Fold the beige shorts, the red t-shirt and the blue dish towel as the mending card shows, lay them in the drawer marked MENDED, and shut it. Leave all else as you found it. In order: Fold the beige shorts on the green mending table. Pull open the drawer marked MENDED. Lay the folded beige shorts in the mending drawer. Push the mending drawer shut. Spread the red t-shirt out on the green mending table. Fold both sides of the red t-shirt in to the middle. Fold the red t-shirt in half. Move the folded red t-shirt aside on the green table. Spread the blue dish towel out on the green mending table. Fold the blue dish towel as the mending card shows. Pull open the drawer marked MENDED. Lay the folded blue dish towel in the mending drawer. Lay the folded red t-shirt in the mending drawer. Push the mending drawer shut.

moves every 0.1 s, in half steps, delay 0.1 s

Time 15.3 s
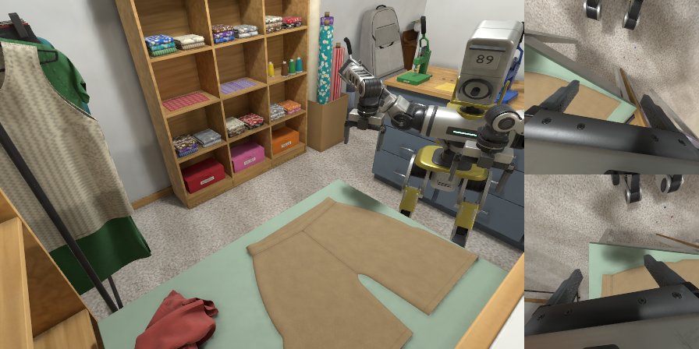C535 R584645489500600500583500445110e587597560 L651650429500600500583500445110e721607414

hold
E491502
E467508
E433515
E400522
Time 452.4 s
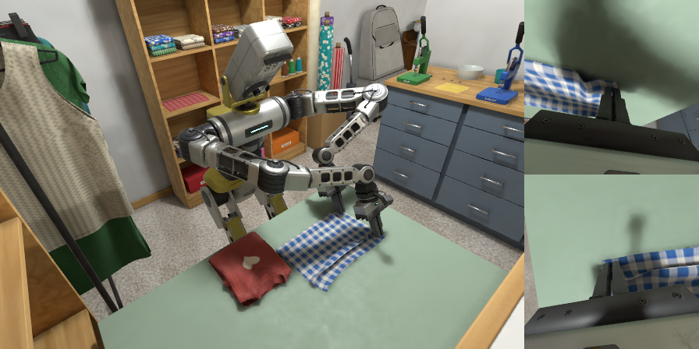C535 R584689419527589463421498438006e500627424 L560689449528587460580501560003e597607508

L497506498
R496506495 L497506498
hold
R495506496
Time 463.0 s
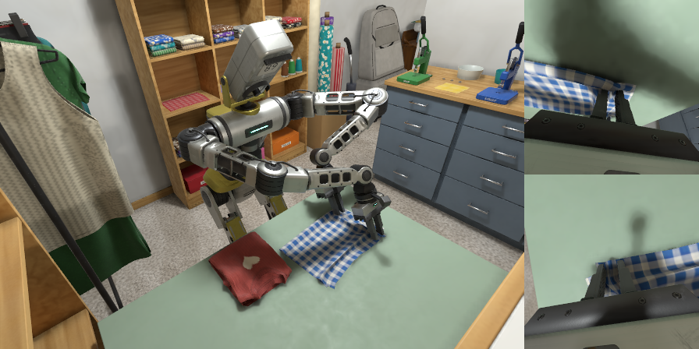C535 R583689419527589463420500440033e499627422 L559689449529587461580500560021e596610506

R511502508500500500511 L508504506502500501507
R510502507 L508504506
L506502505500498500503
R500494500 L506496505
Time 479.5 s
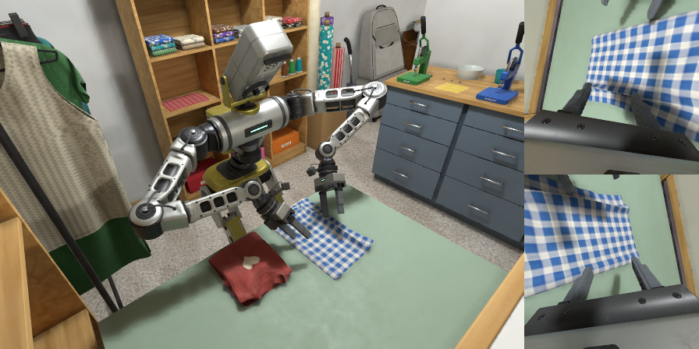C535 R519676412568570478546436439069e416633395 L548676434503570429454564561069e596606514

B446500500
B442500500
B443500500
B450500500
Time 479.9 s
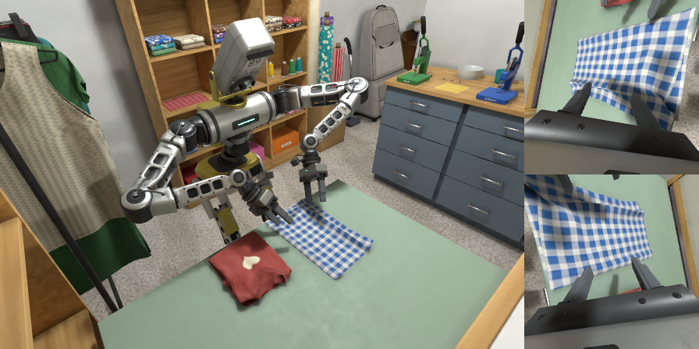C535 R504676432568570477546436439069e399633416 L533676454503570429454564561069e580606536

B461500500
B476500500
B491500500
hold
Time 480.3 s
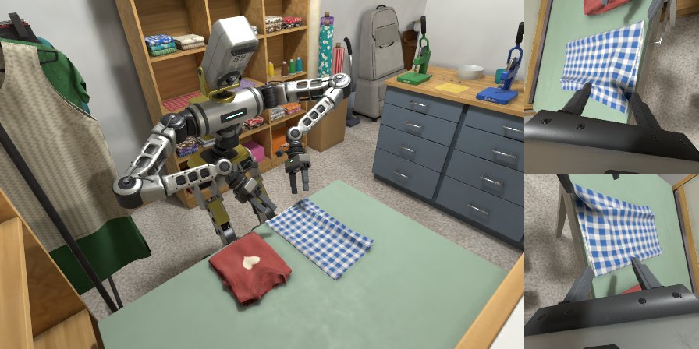C535 R495676444568570477546435439069e392633426 L524676466503570429454565561069e573606546

hold
hold
hold
hold
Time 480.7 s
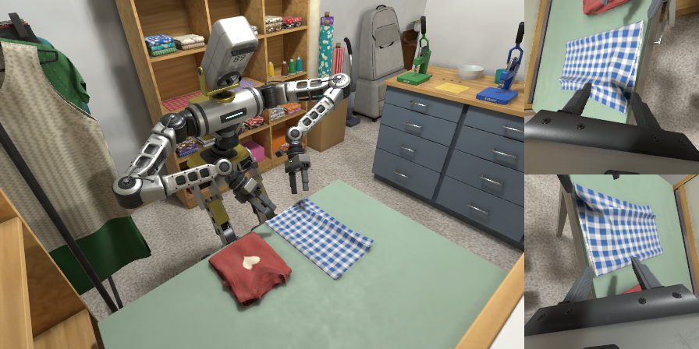C535 R495676443568570477546436439069e393633426 L524676465503570429454564561069e573606545

R521496476507512498500 L504500498506510492500e500496503
R542492454513526492496 L507500498510522483496
R552492447516532492500 L510500497513526480500e497484500
R550494450516532492500 L508500496513526480500e498488499
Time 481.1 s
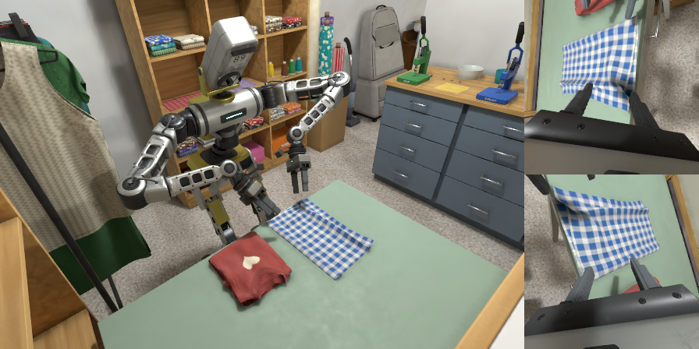C535 R502675436566570473534439428065e398635425 L525676465502574433469564570065e573604546

R550494453516532492500 L508500496513526480500e496490495
R549496454516532492496 L506500495513526480495e496486492
R550496457514532491500 L506502495514526481500
R549496462514530491497 L508500493513526480500
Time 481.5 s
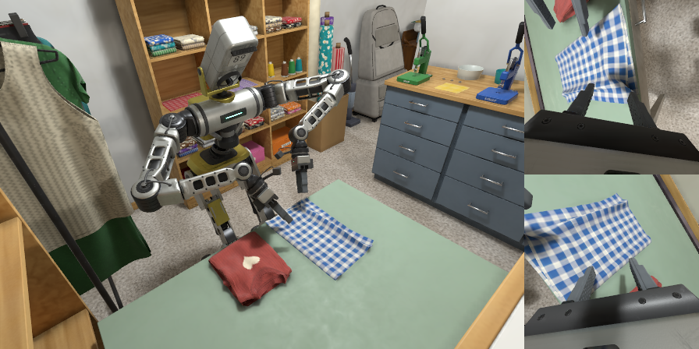C535 R512674427564570467515447417061e406636424 L527676464501579439489561579060e572602545

R547498468516530492500 L508502493513526480500
R544498471516532492500 L506502495513526480496e485478476
R544500475514532491500 L508502493513526480500e489480482
R541500478514532491496 L506500492513524480500e488486479
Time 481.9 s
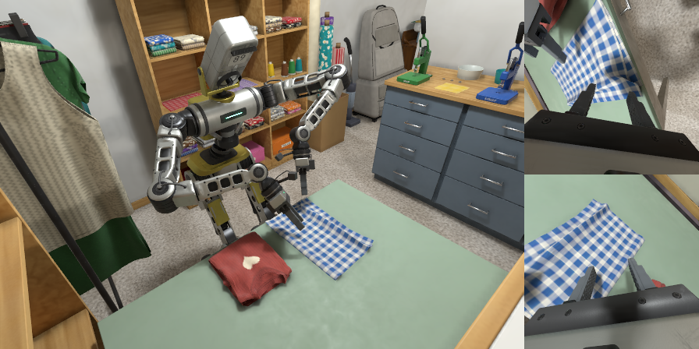C535 R522673420559570460491457410058e418639425 L528676463502585447514552584056e569596540

R539502482516530492500 L506502492512524481500
R539500484513528492500 L506502492513522482496
R541502488513526492500 L506504492513522482500e490492480
R543504490513526492497 L506504489510522483500e494506481
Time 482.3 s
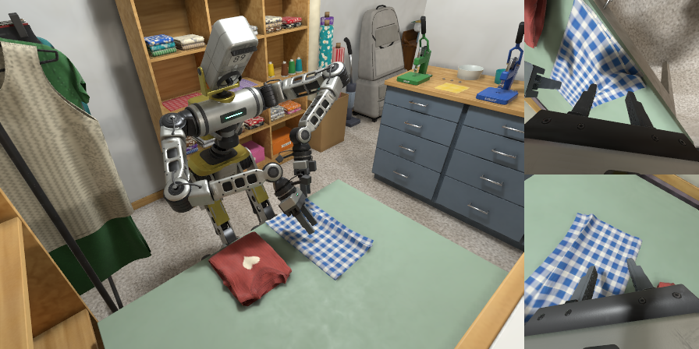C535 R530674416554571456469468411054e429641427 L530677461506589454535541584052e566592536

R543506492513526492500 L504506491510522483500e494506481
R545508496513526492500 L506506489510522483497e486498475
R547510498513528492500 L506506489510522483500e484492475
R547510500513528492497 L506506489510522483500
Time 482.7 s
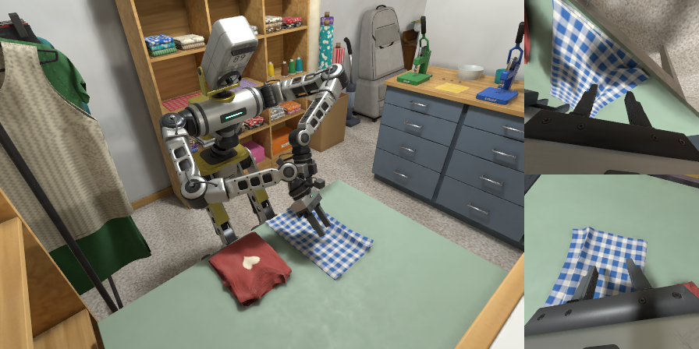C535 R540675415549573453451479416051e440643432 L531678459510591460553529580049e565593531

R546510505512526494500 L506508489510522483500
R547512508512526494500e559484532 L506510489513522482496
R547514510513526492500e559476532 L505510486513522482500
R548514513513526492496e558474536 L505510486510522483500
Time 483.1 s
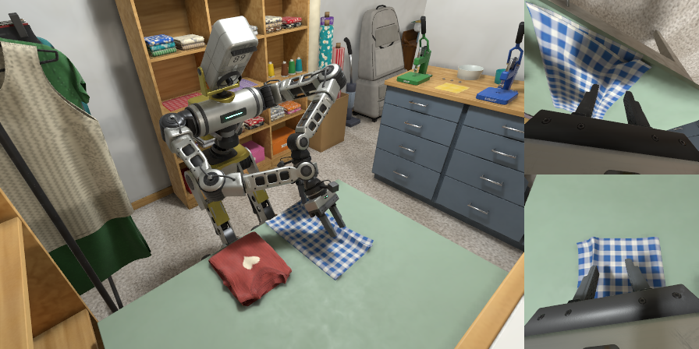C535 R550678416543576451434489426048e453642438 L532680457516593466568514572045e561591525

R546516519515526494500e560474543 L505510486510522483500
R543514520512526494500e554476548 L504510488509520484500
R526510512508516496500e533486532 L502506491506512489500
Re510494510
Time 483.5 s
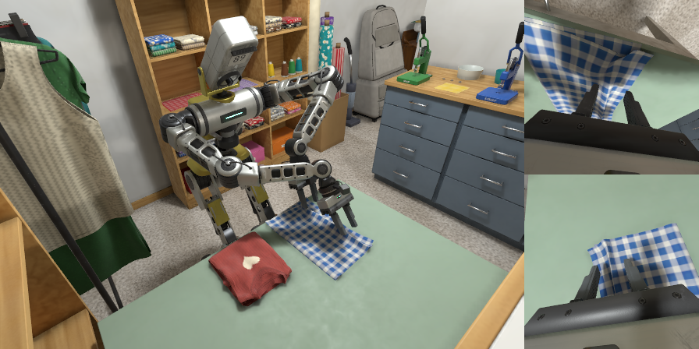C535 R559681419537579451421499439044e466636447 L533682454522593470579501561045e557591519

hold
hold
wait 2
L501500498
R501502498
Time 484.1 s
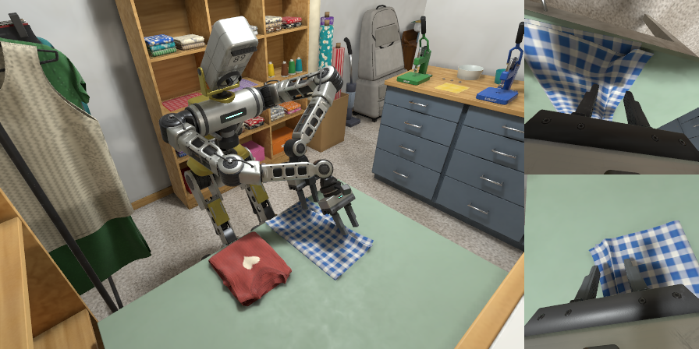C535 R560681419537579451420500439044e467635449 L533682454523593470580500560045e556591519

hold
hold
hold
R504506495 L505508494500500500497
R507514490 L508516489
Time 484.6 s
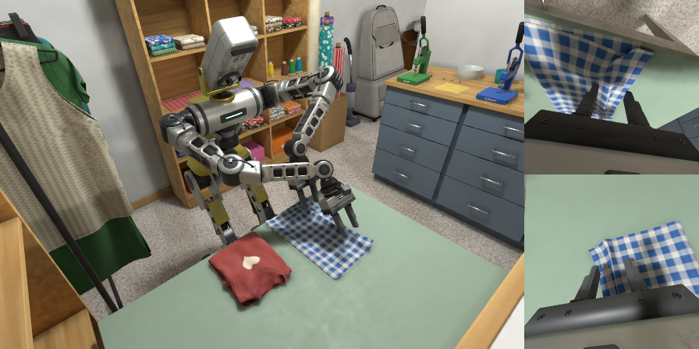C535 R560682419537579451420500439044e467636449 L533682453523593470580500560045e556591519

R507520490 L511520486
R507518490500500500497 L511518486e506522495
R507516490 L510516487
R508516493 L510516490
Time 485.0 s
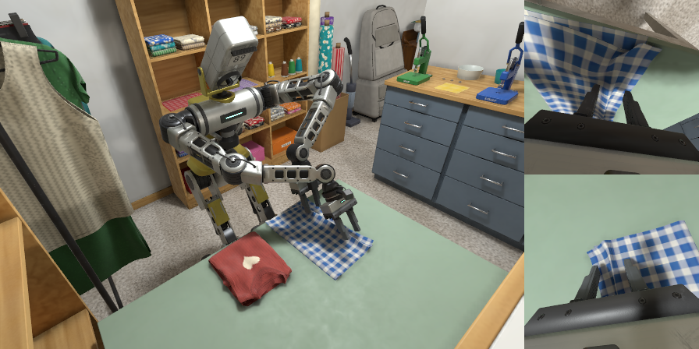C535 R561685417537579451420500439043e469636452 L535686451523593470580500560042e556595517

R505514494 L509514492
R505510494 L505512494500500500497
R504508495 L504508495
R502504497 L504504495
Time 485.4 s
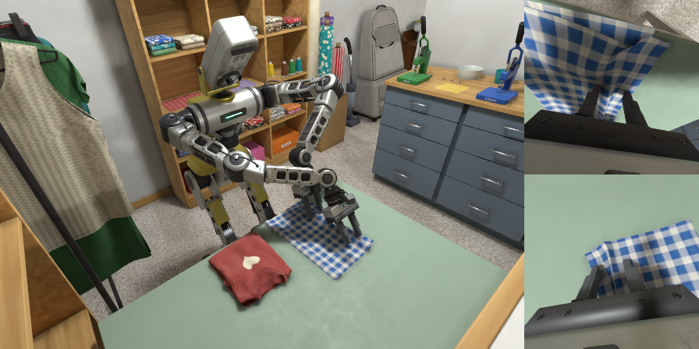C535 R563688416537579451420500439041e472636455 L537689449523593470580500561039e556598516

R501502498
R501500498498500499497
R500500500
R498500499500500500494 L500500500500500500491
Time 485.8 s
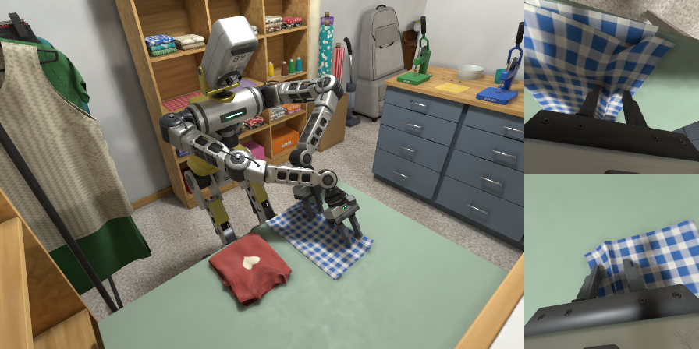C535 R563689415537579451420500439038e472636456 L537689448523593470580500560039e556598516

hold
R500500500
L500500500500500500503
R500500500500500500493 L500500500500500500495
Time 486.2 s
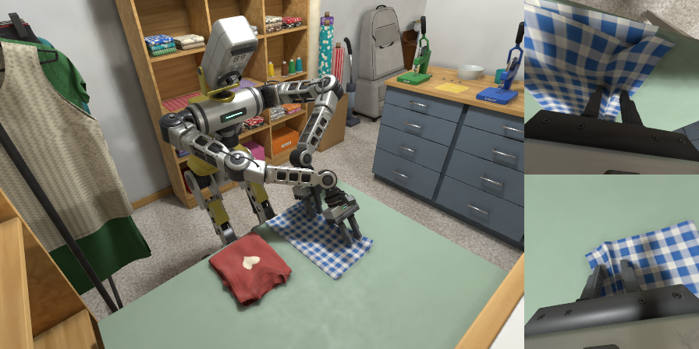C535 R563689415537579451420500439032e472636455 L537689448523593470580500560030e556598516

R500500500
hold
hold
R500500500500500500493 L500500500500500500492
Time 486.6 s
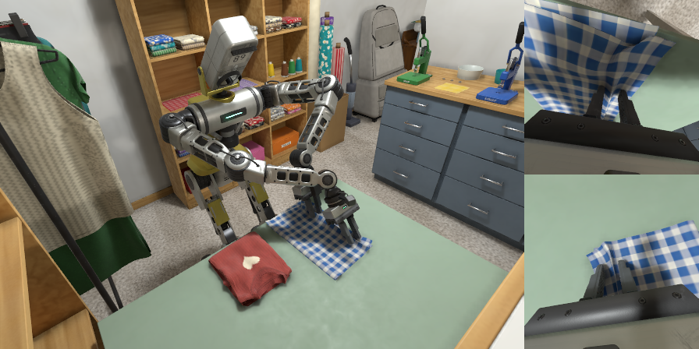C535 R563689415537579451420500439025e472636455 L537689448523593470580500560025e556598516

hold
hold
hold
R500500500500500500494 L500500500500500500495
hold
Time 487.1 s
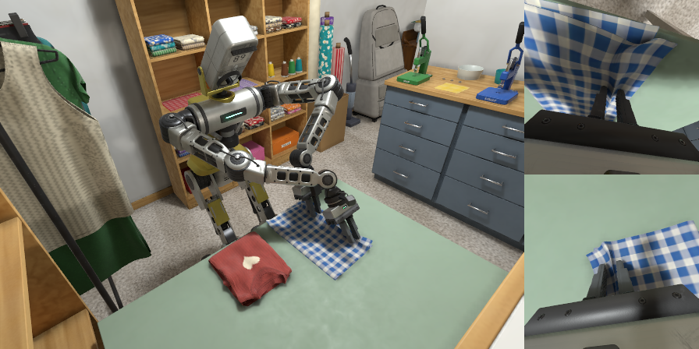C535 R563689415537579451421500439012e472636455 L537689448523593470580500560013e556598516

hold
hold
R500500500500500500496 L500500500500500500495
hold
L500500500500500500503
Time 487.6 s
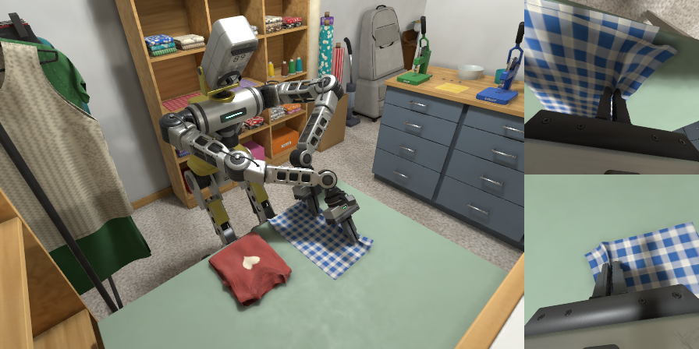C535 R563689415537579451421500439006e472636455 L537689448523593470580500560006e556598516

hold
R500500500500500500495 L500500500500500500495
hold
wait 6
R492482494503500500500 L492484494496500505500
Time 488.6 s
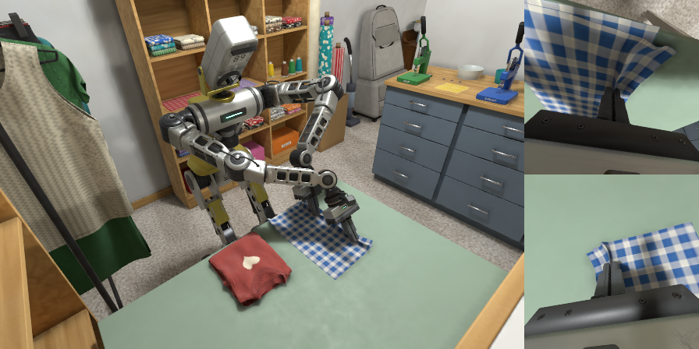C535 R563689415537579451420500439002e472636455 L537689448523593470580500560002e556598516

R484466488504500498500 L484466488492500507500
R479458482505500496500 L478458483490500507500
R477460480506500499500 L472460481490500507500
R474458478506500499500 L471458478491500508500
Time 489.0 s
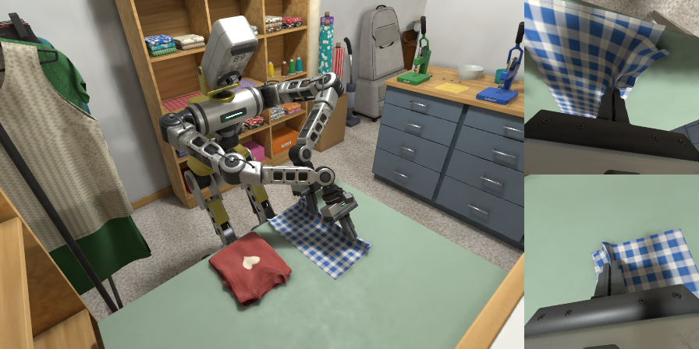C535 R559682412538580453420503440002e466634447 L533683446519592465579507560002e557595517

R470456477506500499500 L468456476490500510500
R465456474507500498500 L463454472487500510500
R463452470507500498500 L460452470486500509500
R455450466507500500500 L455450466486500509500
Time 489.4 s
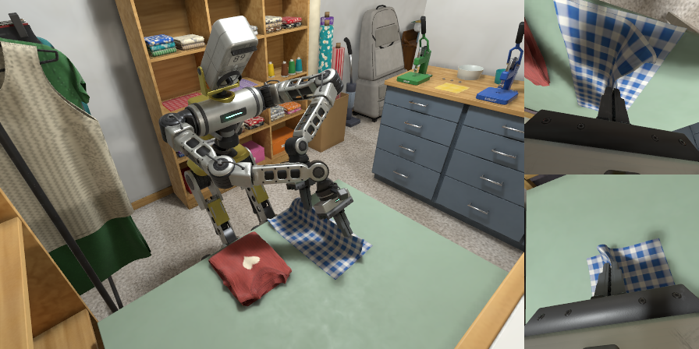C535 R554674408539581456421506440002e461632441 L527674441513590459579516560002e556593518

R452452464507500500500 L452452464487498510500
R452456461506500499500 L450458463487498510500
R450464460506500499500 L449462462487498510500e476488482
R447472460506500499500 L447470460488500509500
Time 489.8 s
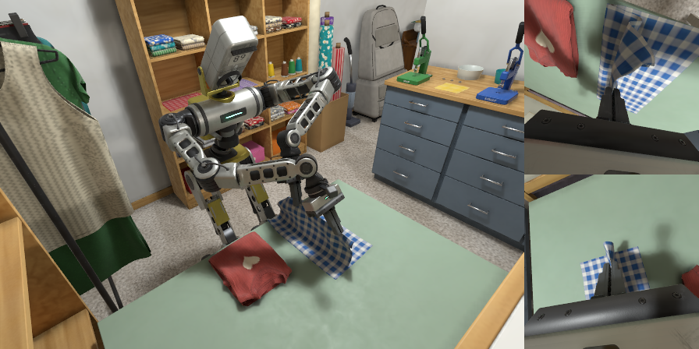C535 R544663400540583460421509440002e452629433 L517664433508586450577527558002e553591515

R444476458506500499500 L444476458491500508500
R444480455506500499500 L442482457491500508500
R447486458506500499500 L446486459491500508500
R457490468 L457490468491500508500
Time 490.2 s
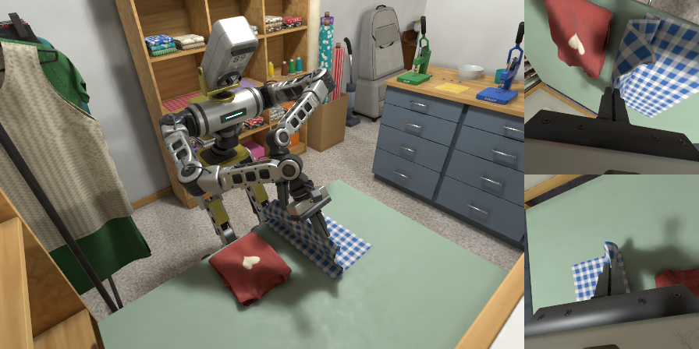C535 R531658390540584464421512440002e439627427 L504658423502582443574537556002e545591508

R471494478503498500500 L471494478494500505500
R495500494504500498500 L494498495501500498500
R514506508504500495500 L513504510507500490500
R534514525502500494500 L532512524511500486500
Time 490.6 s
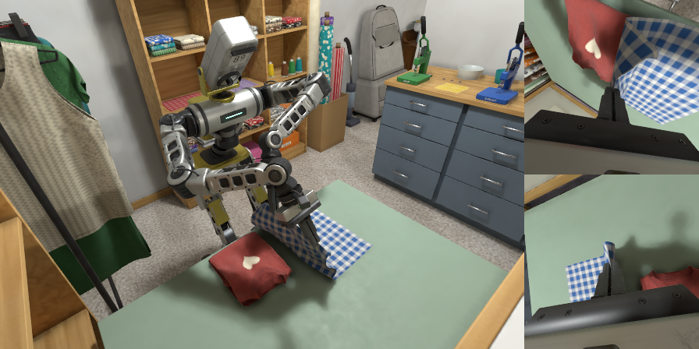C535 R526657387541585466421514440002e436627426 L499657420500581442573540555002e543592506

R542520531502500494500 L540520533512500484500
R546524535502500494500 L545524536513500482500
R545524534503500492500 L545524534513500482500
R542524531502500494500 L542524531513500482500
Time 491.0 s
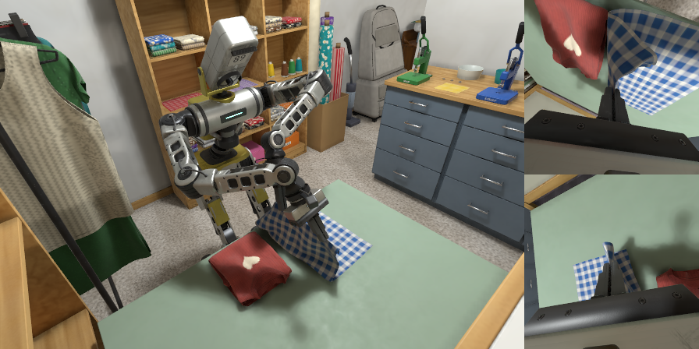C535 R535661394545583468422519440002e442630429 L508662427511586449578524558002e544590508

R537528528502502494500 L538526529514500481500e496494499
R535532526502502494500 L534530528514500481500e489494494
R534534525502500494500 L532532527514500481500
R532532524 L532534524516500482500
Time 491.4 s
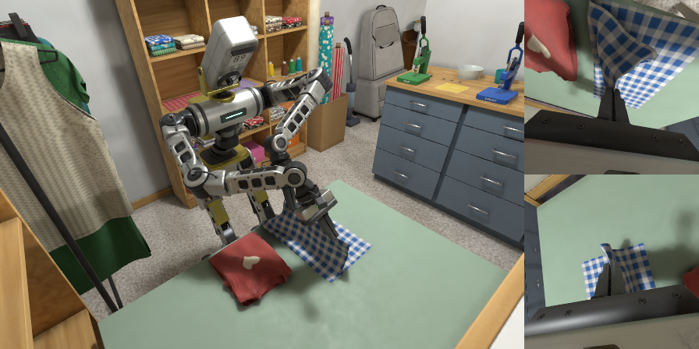C535 R543667400548582469422524442002e447633432 L516668433523588458580508560002e543589508

R530534523501500496500 L530534523516500482500
R530532520 L527534520512498484500
R526532519501500496500 L524534521511498486500
R524532518 L523532520511500486500
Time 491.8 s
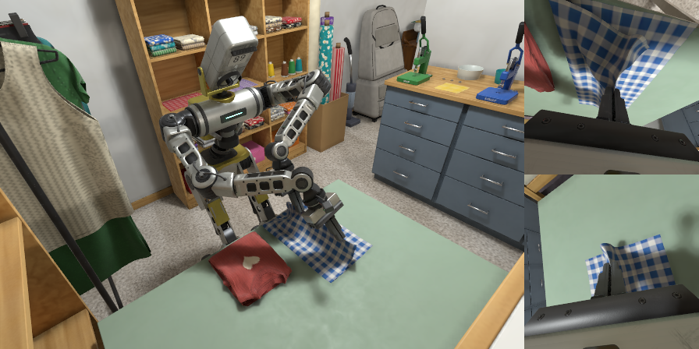C535 R549673404550581470423526442002e451636435 L522674437533588466580493560002e542590506

R519532514498500496500 L521530516510502487500
R511518508 L513518510506500492500
R505506504 L505506504
hold
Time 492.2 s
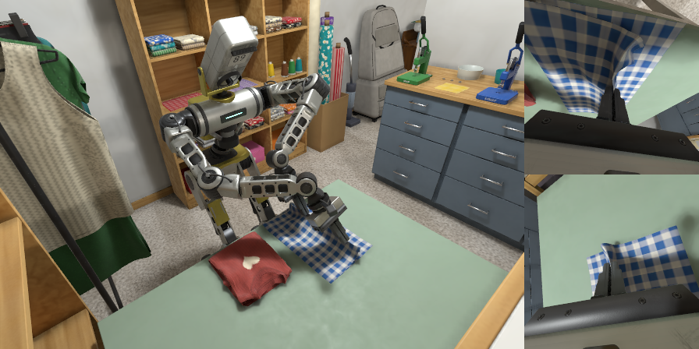C535 R553679407552580469423527442002e453639437 L526680440540587472579483559002e541593504

hold
hold
hold
R506504505506500492500 L505504504504500495500
R511508508512500484500 L510508507508500489500
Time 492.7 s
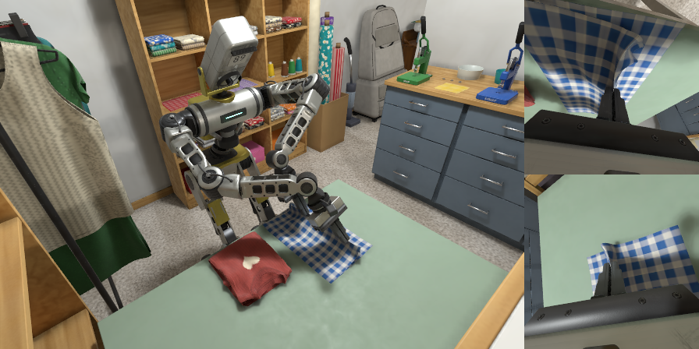C535 R553679407553579469424528442002e453639437 L526680440541587472578482559002e540593504

R513512510513500482500 L510510510510500487500
R512510507513500482500 L508508509510500487500
R509510504513500482500 L508508506510500487500
R503512502511500486500 L505510504508500489500
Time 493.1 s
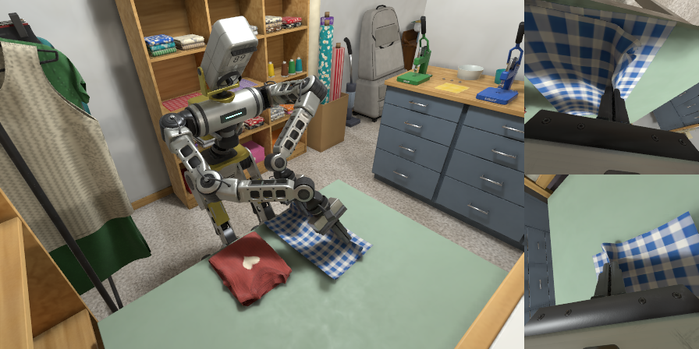C535 R555681409561575476428541445002e451642437 L528682442548585477577473558002e538594502

R502512501500500500500 L500510503500500500500
R502510501487500518500 L497510500490500513500
R500508500478502526500 L498510499484500521500
R497510498477502528500 L497510498484500521500
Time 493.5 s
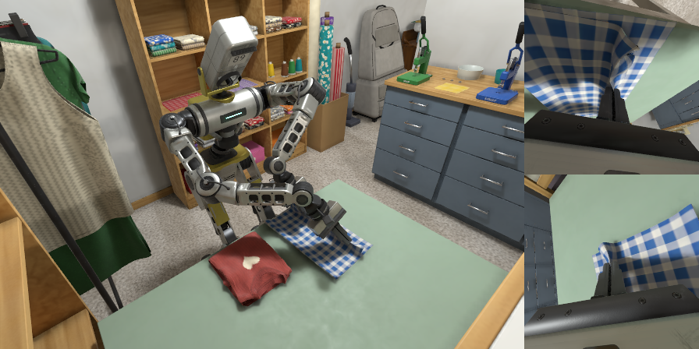C535 R556684410561575476428541445002e452643438 L529684442548585477577472558002e538595501

R497510498478500526500 L496510499484500521500
R497510498479500524500 L497510498486500519500
R497510498482502521500 L497510498491500516500
R498510496486502519500 L497510498496500512500
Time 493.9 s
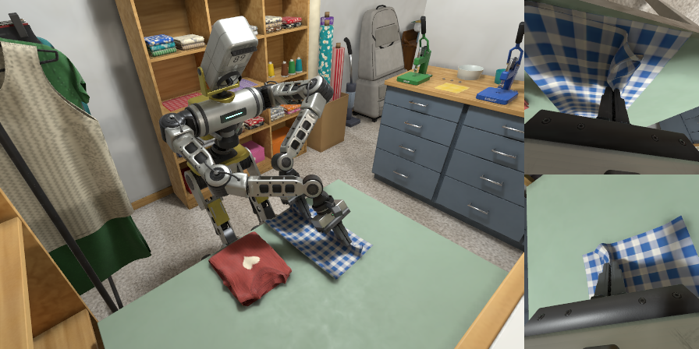C535 R555686409544581462421515440002e460639443 L528686442534588467579492560002e546596507

R497512498488500516500 L498512499499500512500
R498510499489500514500 L498510499499500512500
R498506499493500510500 L500506500
hold
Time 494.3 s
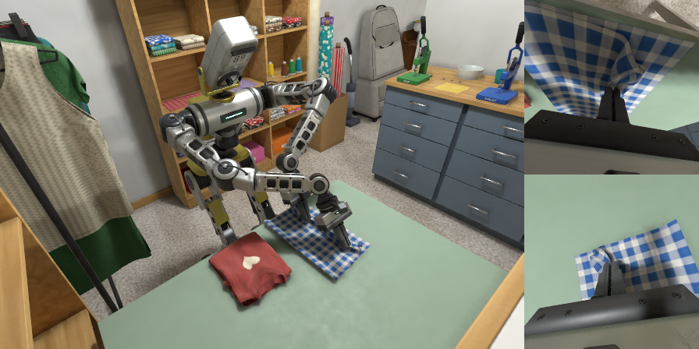C535 R555688409535582455420501440002e465637447 L528688441527590465580500560002e549598508

hold
hold
R500504500 L500504500
R502506501 L500506500
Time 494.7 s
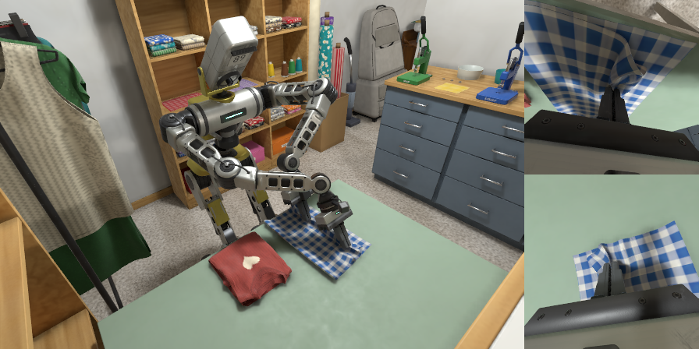C535 R555688409535582454420500440002e465637447 L528689441527590465580500560002e549598508

R503508500
R503506500500500500510 L500504503499500502510
R502504501500500500506 L500504503499500502506
L502502501500500500504
